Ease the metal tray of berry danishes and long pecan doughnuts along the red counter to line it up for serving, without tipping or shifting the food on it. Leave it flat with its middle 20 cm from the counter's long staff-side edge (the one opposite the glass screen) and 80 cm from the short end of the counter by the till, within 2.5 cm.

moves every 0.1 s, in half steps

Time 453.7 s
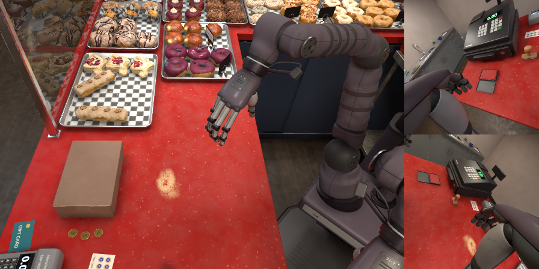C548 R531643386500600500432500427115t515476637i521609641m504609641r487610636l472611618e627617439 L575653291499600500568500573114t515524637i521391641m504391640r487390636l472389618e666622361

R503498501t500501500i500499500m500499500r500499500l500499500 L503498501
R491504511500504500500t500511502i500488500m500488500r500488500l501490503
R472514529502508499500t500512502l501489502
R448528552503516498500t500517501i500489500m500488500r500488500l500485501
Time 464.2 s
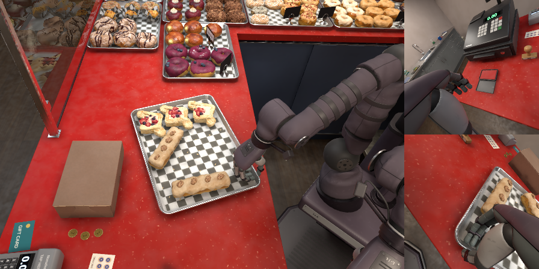C548 R553702388533594512412535468009t513529640i520551640m504553641r488548635l473550621e640613422 L575653291500600500568500573114t515524637i521391641m504391640r487390636l472389618e666622361

R505496487501506497500
R508496473501514497500
R512498453501522497500
R513498438501528497500
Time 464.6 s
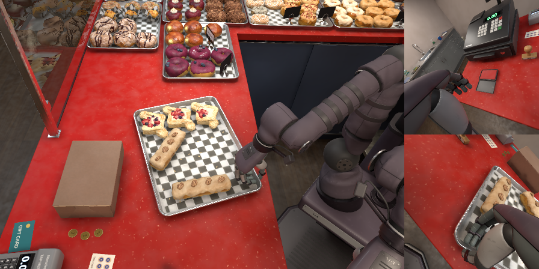C548 R554702384533594510410535474009t513528640i520550640m504554641r488549635l473550621e640613421 L575653291500600500568500573114t515524637i521391641m504391640r487390636l472389618e666622361

R512498426501530497500t506530488i500488494
R512496419501528497500
R512496414501526497500
R511496413501524497500t506531488i499490496r500496498e468496474
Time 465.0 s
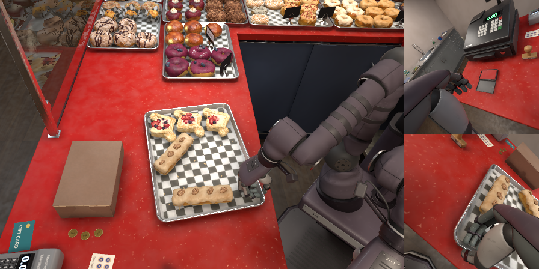C548 R555702371534594505407535487009t513528640i521549639m504554641r488549635l473550621e638613417 L575653291500600500568500573114t515524637i521391641m504391640r487390636l472389618e666622361

R509496411499524496500
R506496413498522497500
R506496421498520497500
R504498432499518498500
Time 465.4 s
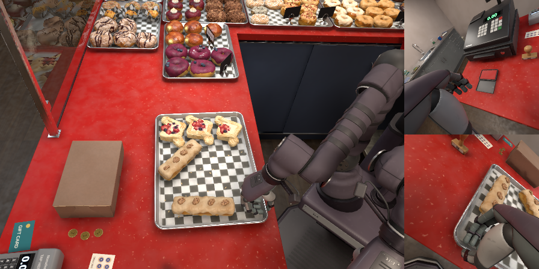C548 R556702357535594501406535498009t514528640i522550639m504554641r488549635l473550621e632612413 L575653291500600500568500573114t515524637i521391641m504391640r487390636l472389618e666622362

R503502447499514498500
R503504462499512498500
R501502477t507531488
hold
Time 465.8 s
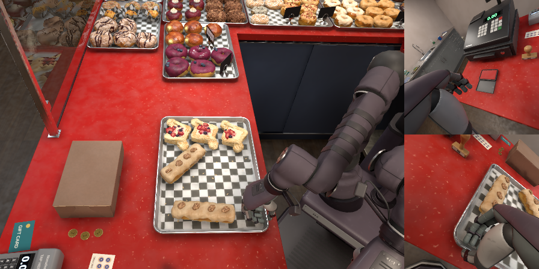C548 R556702351534594499406534503009t514528640i522550639m504554641r488549634l473550621e628612412 L575653291500600500568500573114t515524637i521391641m504391640r487390636l472389618e666622362

R504500495t504530489i498488495m500491496r500499500
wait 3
R504502502t504523492i499491496m500494497
R504504502t501508498i500497499m500498499
Rt500499500i500501500m500501500r500501500l500501500
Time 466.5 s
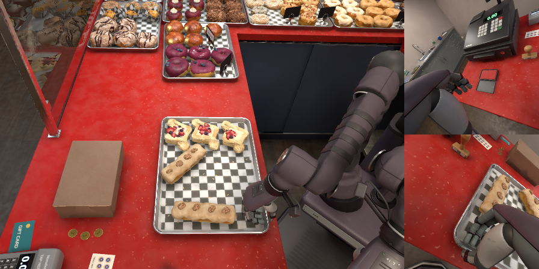C548 R556702351534594499406534503009t513527640i521549639m504553640r487549634l473550621e627612412 L575653291500600500568500573114t515524637i521391641m504391640r487390636l472389618e666622361

R503500501t500497500i500504501m500504501r500504500l500504500
R504498502501500497500t500496500i500506501m500506501l500506500
R503494501t501485499i500518501m500512500r500515501l500520500
R503490501t502480499i500523501m501522500r500520501l500526500
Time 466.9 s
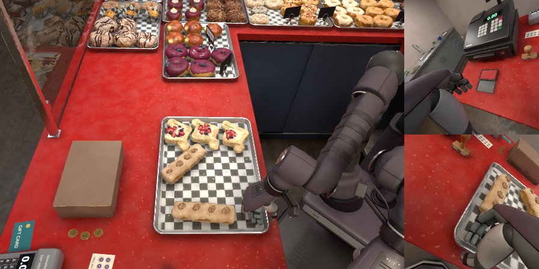C548 R556702351536593499407536503022t513521640i521557640m504558640r487556635l473559621e627612412 L575653291500600500568500573114t515524637i521391641m504391640r487390636l472389618e666622361

R503484501t502486499m501522499
R503472501i500514501m501520500r500512501
R503458501i500510501m500517499r500507500
R503428501i500504500m499502501
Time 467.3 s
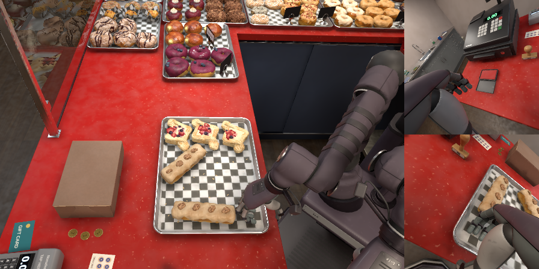C548 R556699351536593499407536503060t515507639i521578641m505585639r487575636l473579621e628612412 L575653291500600500568500573114t515524637i521391641m504391640r487390636l472389618e666622361

R503404501t500501500i500499500m499493501r500502500
R503384501m500490501e518500505
R503378501i500498500e512500504
R503390501i500499500m500498500e504500502
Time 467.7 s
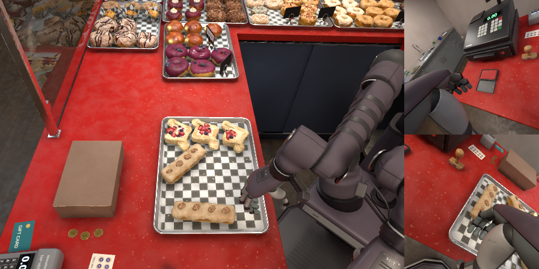C548 R556683351536593498407536503055t515508639i521577641m504577640r487577636l473579621e631612413 L575653291500600500568500573114t515524637i521391641m504391640r487390636l472389618e666622361

R503412501e499500503
R503444501
R503470501
hold
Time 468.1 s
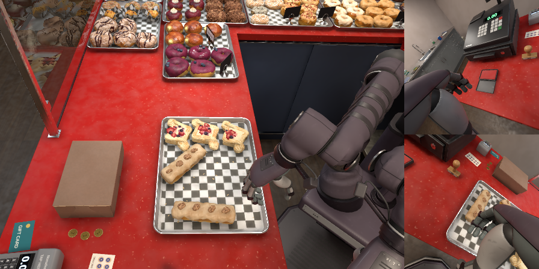C548 R556672351536593499407536503054t515508640i521577641m504577640r487577636l473579621e631612414 L575653291500600500568500573114t515524637i521391641m504391640r487390636l472389618e666622361

hold
hold
hold
hold
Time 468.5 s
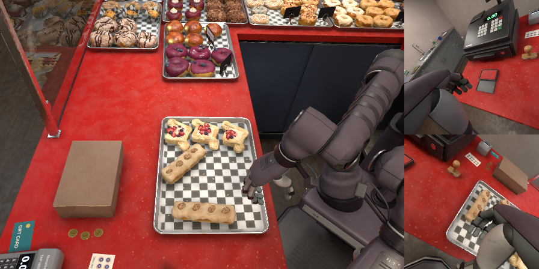C548 R556671351536593499407536503054t515508640i521577641m504577640r487577636l473579621e631612414 L575653291500600500568500573114t515524637i521391641m504391640r487390636l472389618e666622361

hold
hold
hold
hold
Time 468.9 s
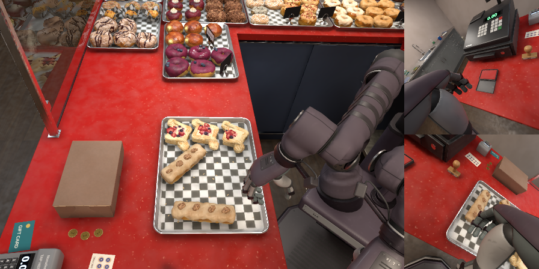C548 R556671351536593499407536503054t515508640i521577641m504577640r487577636l473579621e631612414 L575653291500600500568500573114t515524637i521391641m504391640r487390636l472389618e666622361

done
